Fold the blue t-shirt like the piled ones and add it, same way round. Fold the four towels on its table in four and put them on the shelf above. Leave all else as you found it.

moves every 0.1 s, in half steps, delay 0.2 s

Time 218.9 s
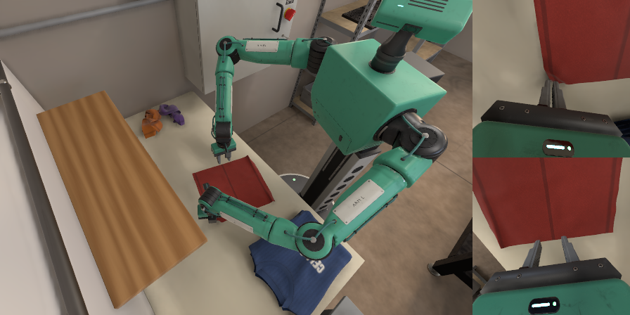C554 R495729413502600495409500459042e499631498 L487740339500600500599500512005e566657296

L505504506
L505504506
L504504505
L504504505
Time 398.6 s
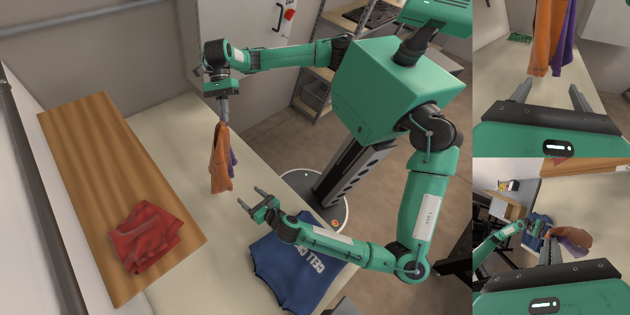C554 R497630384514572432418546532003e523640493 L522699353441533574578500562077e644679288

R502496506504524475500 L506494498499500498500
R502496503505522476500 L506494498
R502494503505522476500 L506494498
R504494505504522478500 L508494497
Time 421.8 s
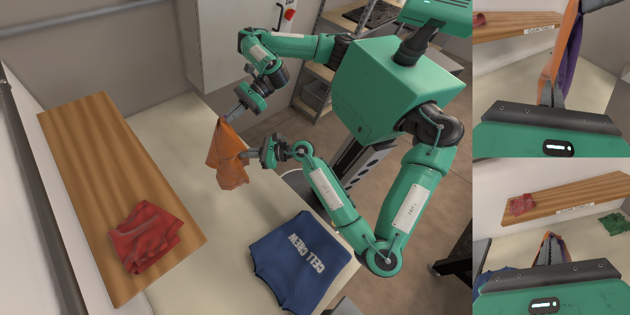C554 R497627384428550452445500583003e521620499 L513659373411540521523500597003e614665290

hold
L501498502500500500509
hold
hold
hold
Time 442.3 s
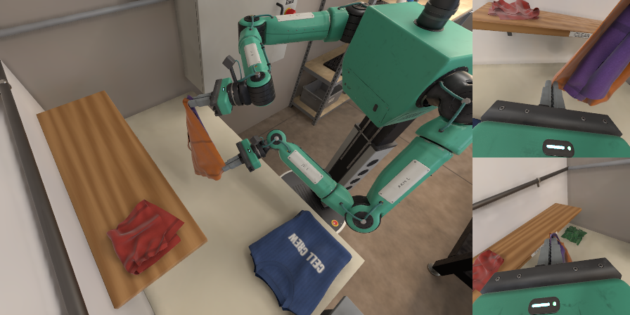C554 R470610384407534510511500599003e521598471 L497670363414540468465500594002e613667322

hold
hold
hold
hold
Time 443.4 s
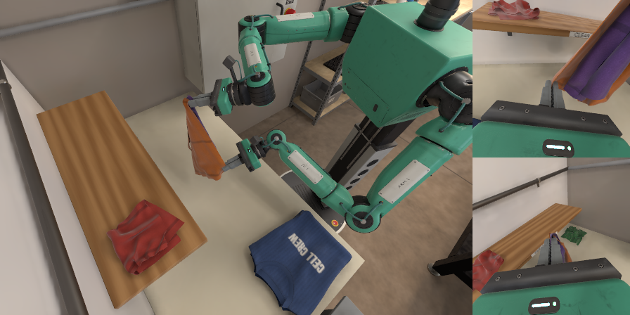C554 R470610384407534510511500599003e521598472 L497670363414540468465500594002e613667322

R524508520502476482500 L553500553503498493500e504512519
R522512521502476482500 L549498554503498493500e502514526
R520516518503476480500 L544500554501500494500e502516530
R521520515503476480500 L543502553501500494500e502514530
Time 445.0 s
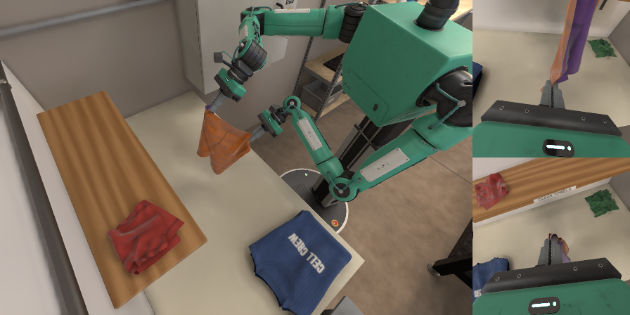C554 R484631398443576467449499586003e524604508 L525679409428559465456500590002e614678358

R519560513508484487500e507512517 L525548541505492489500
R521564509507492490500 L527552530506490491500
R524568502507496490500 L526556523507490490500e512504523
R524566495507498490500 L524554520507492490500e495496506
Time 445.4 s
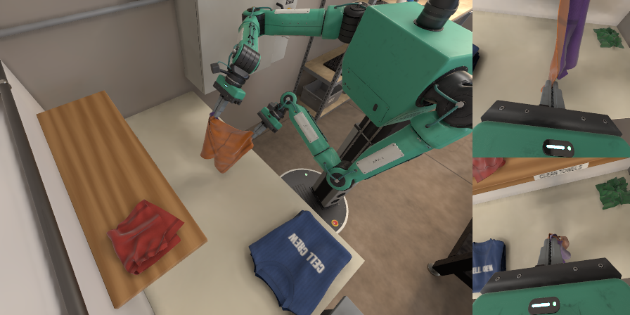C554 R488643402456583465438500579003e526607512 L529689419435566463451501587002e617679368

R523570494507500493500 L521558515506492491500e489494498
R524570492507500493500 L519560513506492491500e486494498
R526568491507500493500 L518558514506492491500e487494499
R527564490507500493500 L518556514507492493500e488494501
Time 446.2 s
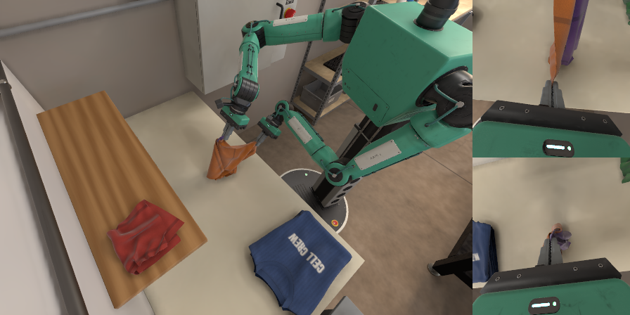C554 R497673400468591474438500578003e527620505 L537714427448578464441498580002e618680369

R538556477507500490500 L535554487533502501500
R540556476507500490500 L539554482533502501500e555518446
R540552476509500491500 L539548479531500502500e552514443
R540546476509500491500 L540544476530500501500
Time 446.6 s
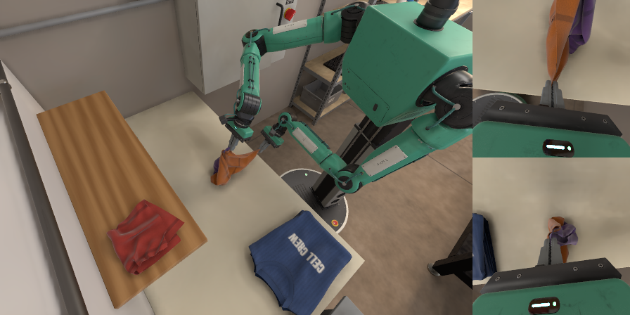C554 R505686396475595479438500578003e528626498 L544727425449584482441481578002e630684360

R540542474507500493500 L540536474531504502500
R539538472505500494500 L542530470530506503500
R538536470504500492500e505516459 L543526464530508503500
R538534470504500492500 L545522460531508505500
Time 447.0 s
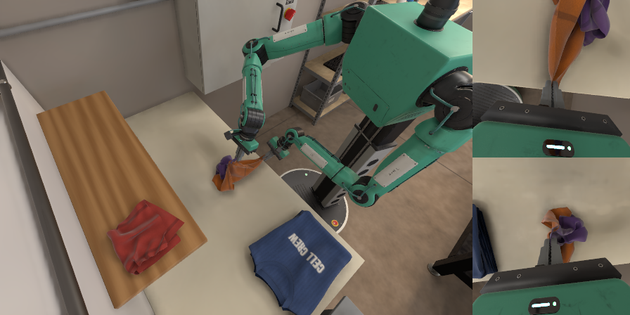C554 R512695391480597484438500578003e529630492 L551735421448585499441465573002e640686351

R538528467505498494500 L544518456531508505500
R536524471505498494500 L543514457525508504500e544480421
R523512484 L527506473514504502500e523486449
L511502492506502501500
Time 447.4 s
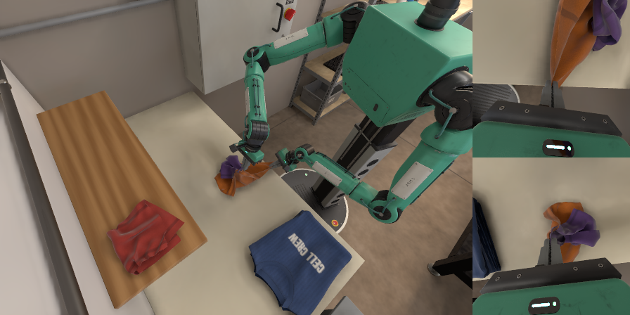C554 R519703385485598488437500578003e531634483 L560740413446582520446448566002e653684335

hold
hold
hold
hold
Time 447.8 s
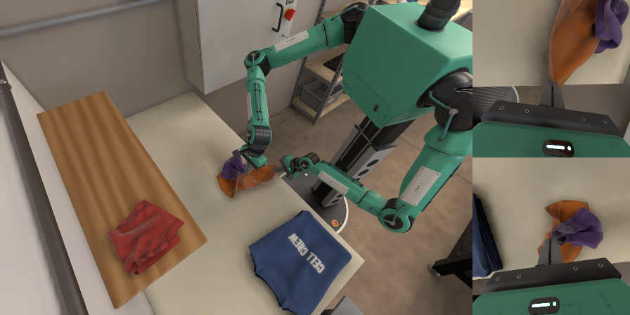C554 R522705383487599489437500578003e531635480 L564741409446579527449443564002e656682328

R503498498
L500500500
hold
hold
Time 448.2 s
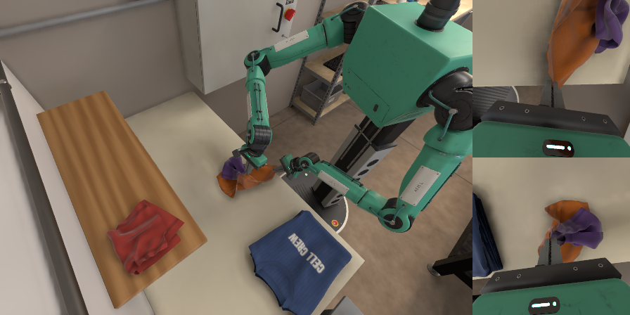C554 R522705382487599489437500578003e531635480 L564741409446579527449443564002e656682328

hold
L503498500500500500510
L503498500500500500520
L504500499
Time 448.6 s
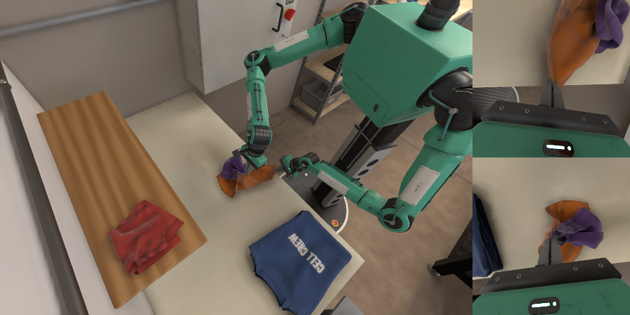C554 R522705382487599489437500578003e531635480 L563742409446579527448443564008e656682328

hold
Le485494489
Le469488478
Le466486473
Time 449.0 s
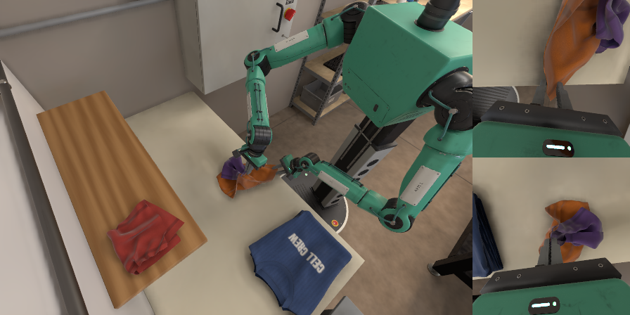C554 R522705382487599489437500578003e531635480 L564742409446580527448443564022e657682328

L513486491500500500503
L530466483
L527450486504494502500
L508438494510484507500
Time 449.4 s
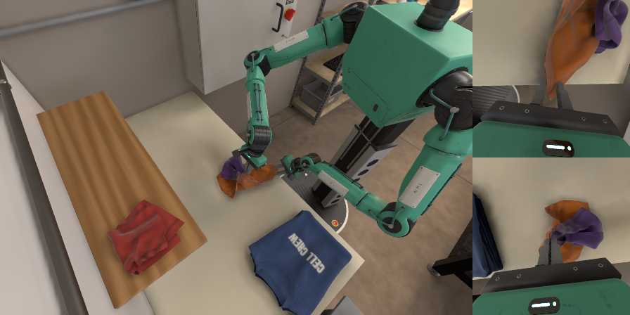C554 R522705382487599489437500578003e531635480 L566739407446580527448443564025e654679321

L488436501511478509500
L477436506513478511500
L470438507514478509500
L466442507514476509500e505514531
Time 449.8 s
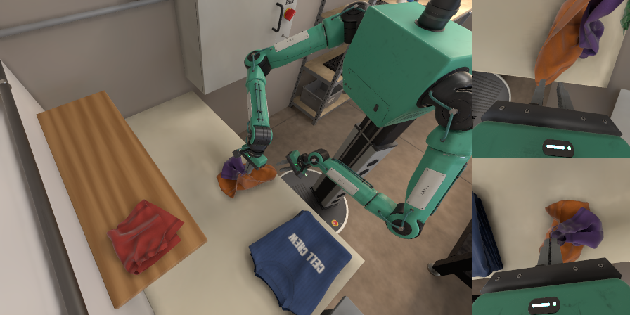C554 R522705382487599489437500578003e531635480 L565725406438574525444435552025e661680323

L463458510511474512500
L460476509508472511500
L459490512501470509500
L458498513496468508500
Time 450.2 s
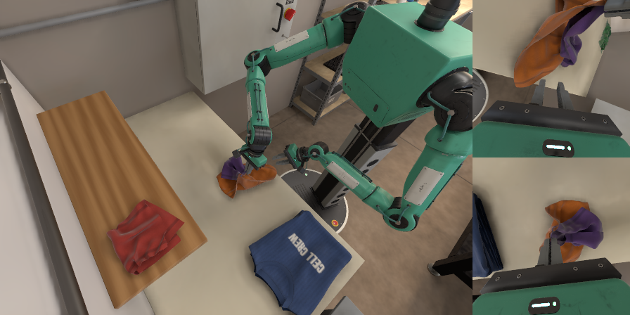C554 R522705382487599489437500578003e531635480 L557716408428567519441427535025e662684333

L455500516493468507500e484520588
L451502518493468507500e474514588
L447502519493468507500e467510591
L448506520493468507500
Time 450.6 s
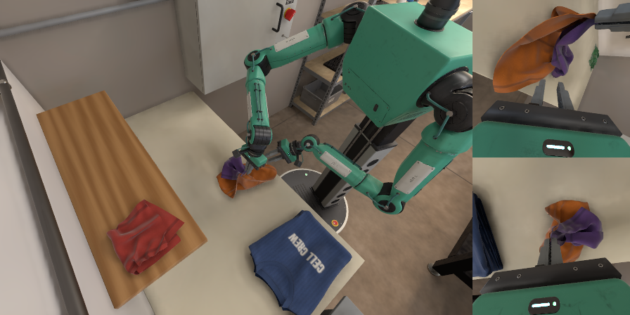C554 R522705383487599489437500578003e531635480 L546717411423563499438425523025e659688351

L446508521493470507500
L446510521495472506500
L446512521495472506500e440490571
L449514522495474506500e422484546
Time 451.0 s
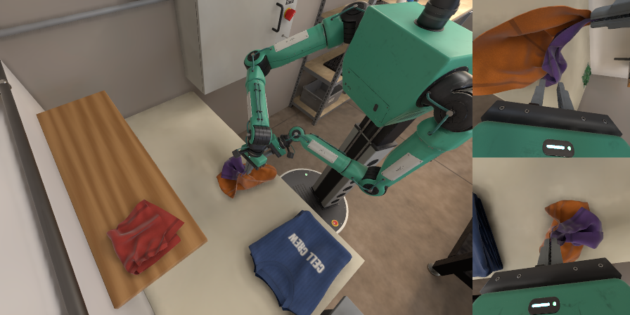C554 R522705383487599489437500578003e531635480 L534719415422559478438423513025e651688371

L465508516496482505500e435486522
L486502505
hold
hold
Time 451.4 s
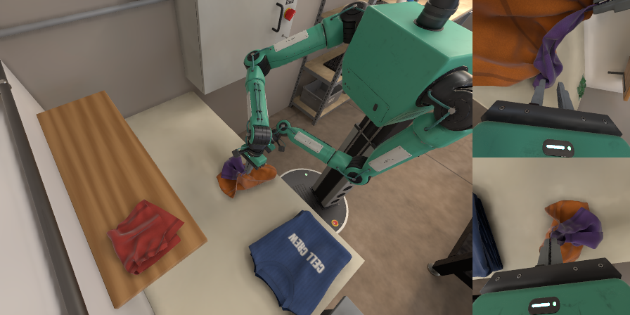C554 R522705383487599489437500578003e531635480 L526721418424556466439421507025e640686377

hold
hold
L523494501498516497500
L544488503493530493500
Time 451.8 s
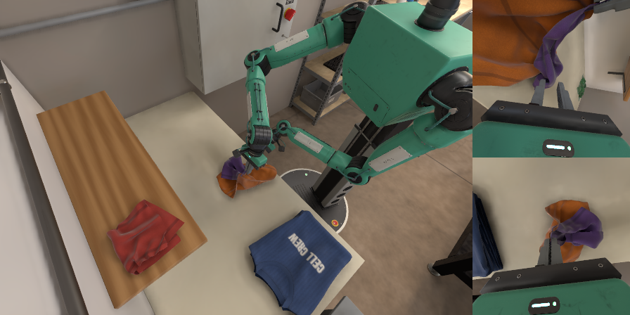C554 R522705383487599489437500578003e531635480 L527721418424556467439421507025e639686377

L554486503491536494500
L551484503491538494500e527506431
L549486499491538491500e521502426
L543484498493536493500e513498429
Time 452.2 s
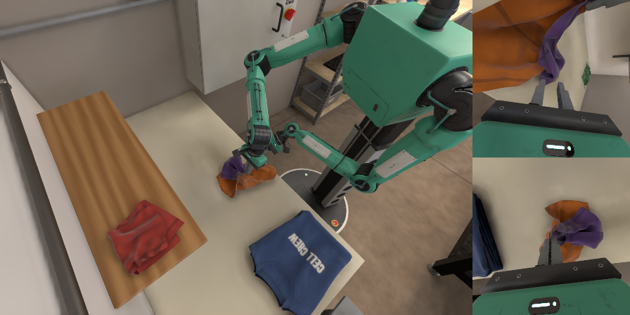C554 R522705383487599489437500578003e531635480 L535719419421558480439424524025e646688369

L541484495493536493500
L537484490490536493500
L533484484490536493500
L526484478488536494500e485482417
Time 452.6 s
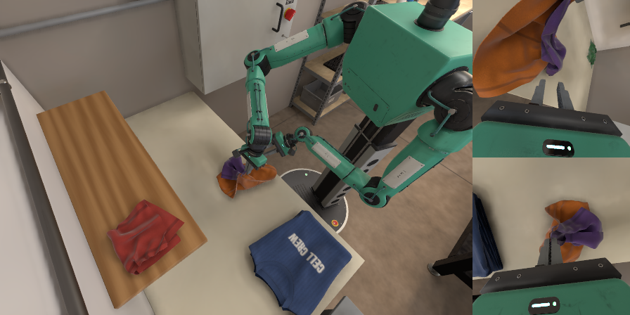C554 R522705383487599489437500578003e531635480 L545715418422562500445431547025e650687349

L526484474485534496500e479478416
R501498502500500503500 L523484471483532497500
L524484468480532497500
R503498500498498501500 L524482465479532498503
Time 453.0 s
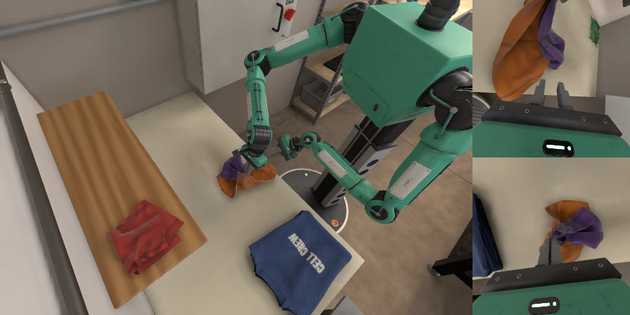C554 R522705383486598489437500578003e531635480 L551712413426566513457439567025e648683332

R503498500498498501500 L526480461479532498500
R503498500498498501500 L525480460480532497500e478456422
R501498502500498503500 L525480460480532497500e477452423
L525482460479532498500e480450428
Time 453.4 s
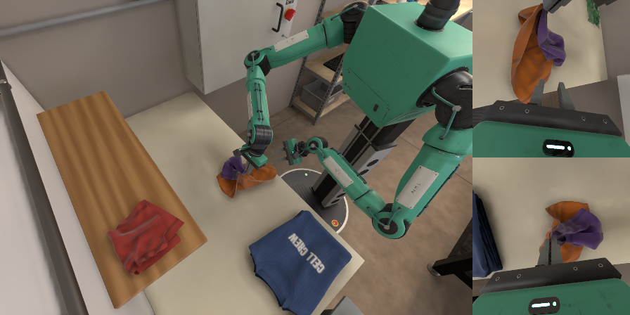C554 R522705382485598488436500577003e531635481 L556708404431570520475451583028e645675316

R501498502498498501500 L525482460479532498500e482448431
L525480460480532497500e482446434
R502500503498500501500 L522480459480532497500e483444436
R500498503500500503500 L522482459479532498503e484442440
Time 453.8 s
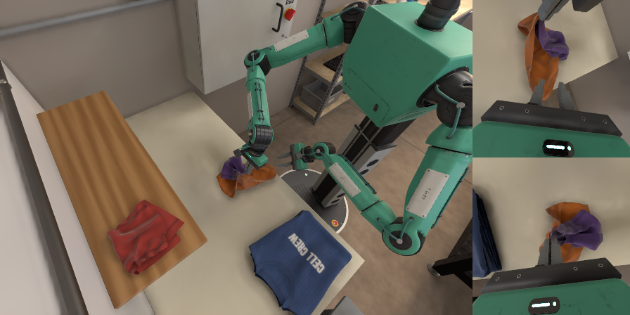C554 R522705382485598487435500576003e531635481 L561705395438574525495465593028e642664301

R501498502500498503500 L519482462479532498500
R501498502498498501500 L517482463479532498500
R502498503497498502500 L517482466480532497500
L514484468480532497500
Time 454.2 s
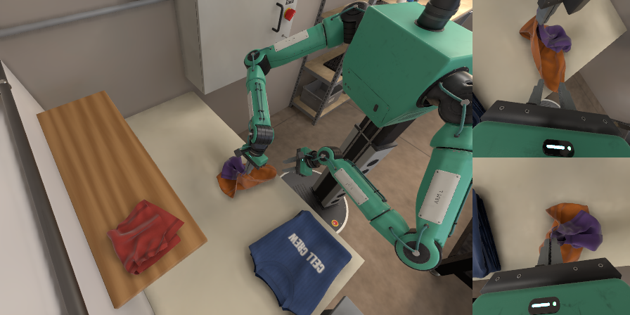C554 R522705383483598486435499576003e531635482 L565701387445579527518479596031e639652290

R501498502 L509484471479532498500
R501498502498498501500 L507486473479532498500
R501498502 L505486476480534497503
R501498504498498504500 L502488482483534497500
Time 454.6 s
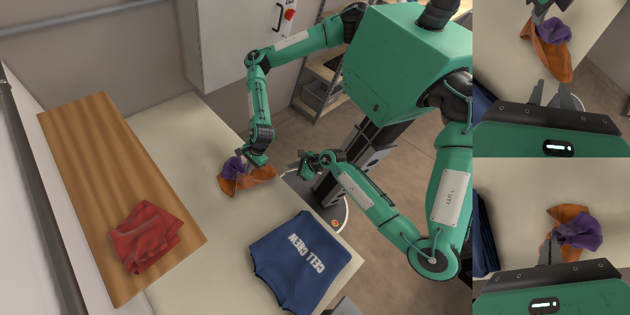C554 R522705383482597485434500575003e531635483 L568698380453584527541493591031e636642283

R501498504495496506500 L495488484486534498500
R502500503491496509500 L490488480492536499500e478446479
R501498502491494509500 L484488477496538498500
R502498503490494510500 L478488474496538498503
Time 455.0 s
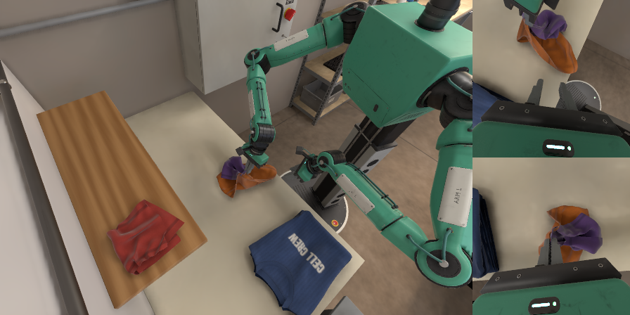C554 R522705383479596481433500574003e531636485 L567696375462587530563501578034e632632278

R502498503489494508500 L476488470495538496500
R502498503490496507500 L475490472495538496500
R502498503491496509500 L471488469494538499500
R504500505490494510500 L467488467494538499503
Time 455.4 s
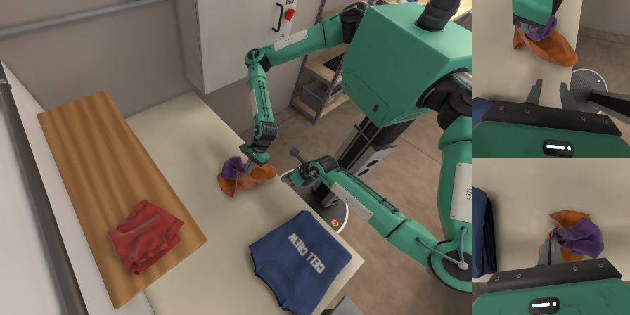C554 R522705383474593474430501571003e532637489 L561694369473589537582501557037e628621275

R502500503490494510500 L465488466496538498500
R502498503490494510500e502500516 L465490466495538496500
R504498505490494510500 L465492466493538497500
R504498505491494509500 L465492469494538499503
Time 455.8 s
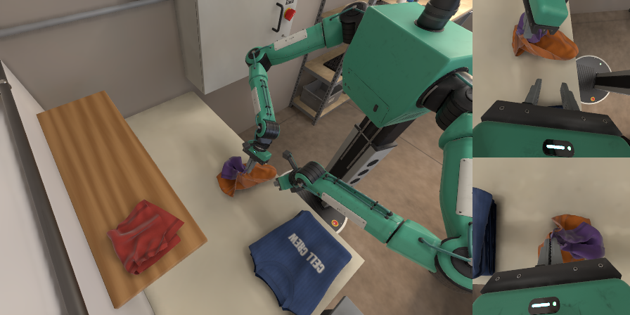C554 R522705383469589466427500568003e533638493 L554692361485590540595501532040e623614275

R504500505491496509500 L465492471496538498500
R502500503490496510500 L467494472496538498500
R502500503490494510500 L468496473494538499500
R502498503490494510500 L469498478494538499500e456492522
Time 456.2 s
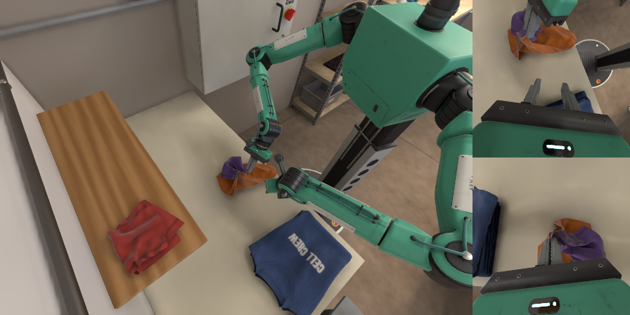C554 R522705384465585460425500566003e534639496 L547691355496592540600501508043e619612276

R504498505489496508500 L468500483497538500500
R504498505489496508500 L467502489498538501503
R504498505487494509500 L464506499500538500500
R504498505487494509500 L459508505500538500500
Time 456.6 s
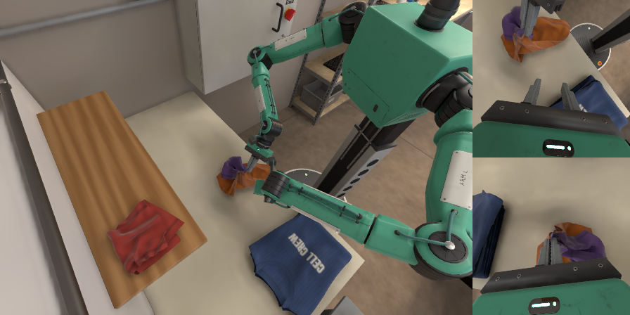C554 R523706385461578451422500563003e537642502 L539691350509592537597500476046e609611281

R504498505487496509500 L452512512498538501500
R505500504489496508500 L448514517498538501500
R504500505489496508500 L448516523498538501500
R504498505487496509500 L445518527498538501503
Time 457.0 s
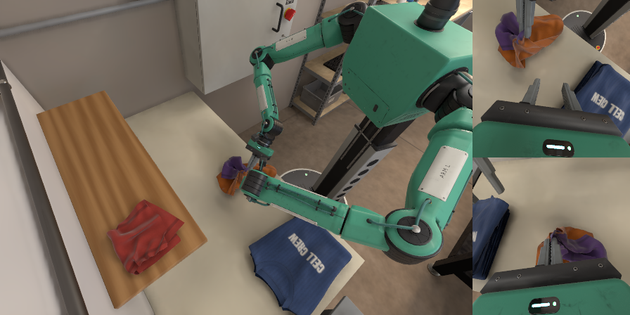C554 R523706385458571443420500560003e540645506 L529694351519592533586500449046e596614291

R504498505487494509500 L443520531498538501500e430512585
R505498504487494509500 L441522535498538501500e429510596
R502498503487496509500 L440524536498538501500
R505500504489496508500e514512512 L444522535498534501500
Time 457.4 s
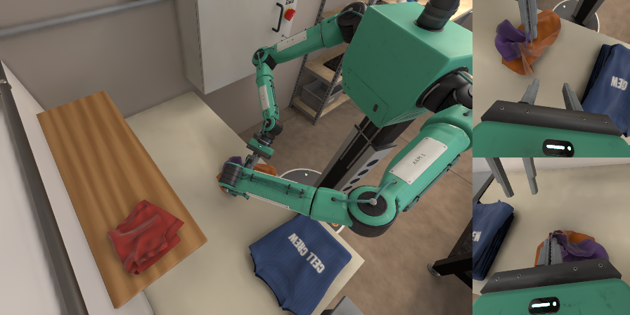C554 R523706386456564437418500557003e543647510 L518698356527592527571500430049e586616303

L468512521498520501500
R503498500 L492504506
hold
L505498496501500502500
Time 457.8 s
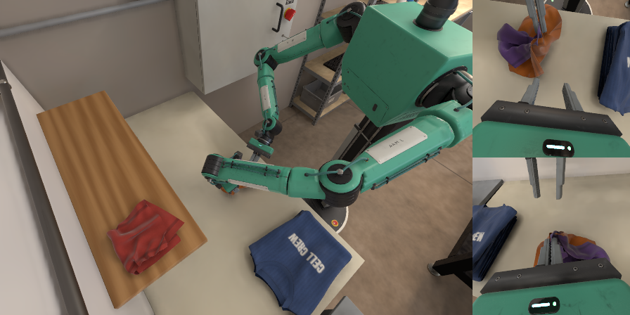C554 R523706387455558432417500555003e546649513 L508702362532592521555499417049e574619322

hold
hold
hold
hold
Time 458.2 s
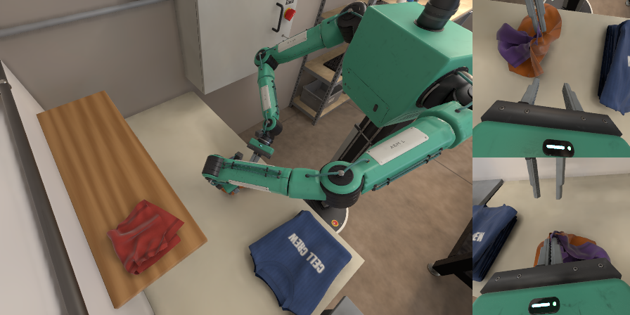C554 R524706386455558432417500555003e546649513 L508702362531593521555500417049e574619322

hold
L504496499
hold
hold
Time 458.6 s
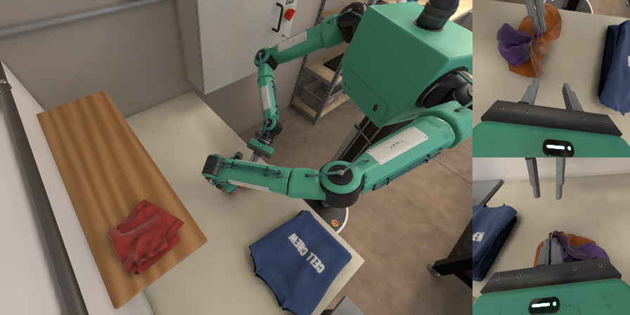C554 R523706386455558432417500555003e546649513 L508702362531593521555500417049e574619322

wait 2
R503496500e496504498 L503496500e496504505
Re493508500 Le496508501
Re490512500 Le498512497
Re488514501 Le496516495
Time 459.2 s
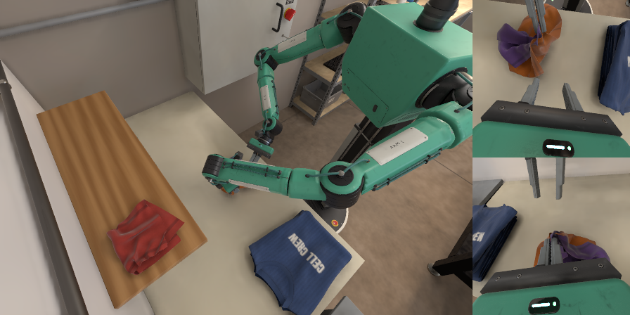C554 R524706386455558432417500555003e546650514 L508701362531593521555500417049e574619321

Re486516501 L503496500e498518494
Re486518501 Le498520494
Re486520501 Le498522494
R502498499e486520501 Le496522495
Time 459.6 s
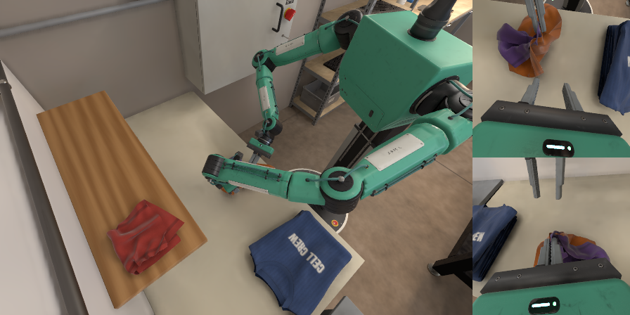C554 R524706386455558432417500555003e543654514 L508701362531593521555500417049e575623318

Re487516499 Le498520497
Re489514498 L503498500e497518500
Re492512499 Le497514502
R503500500 L504500499
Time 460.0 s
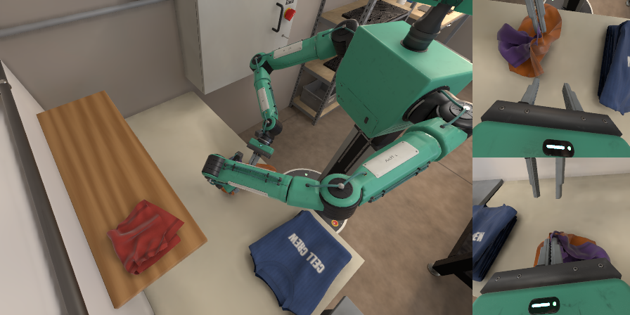C554 R523706386455558432417500555003e541658515 L508701362531593521555500417049e575626316

Re496504498 Le496506505
hold
hold
hold
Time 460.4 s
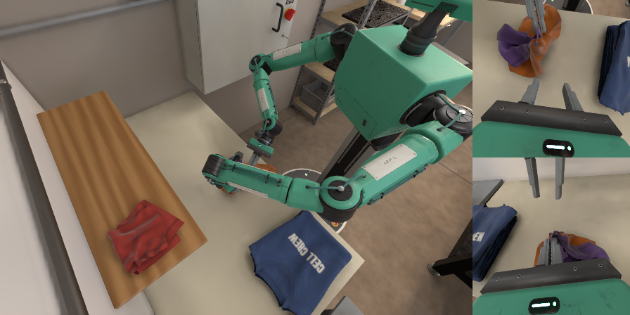C554 R524706386455558432417500555003e540659515 L508701362531593521555500417049e575627315

hold
hold
L499512506510504507500
L495526511522508514500
L495534514529508516500
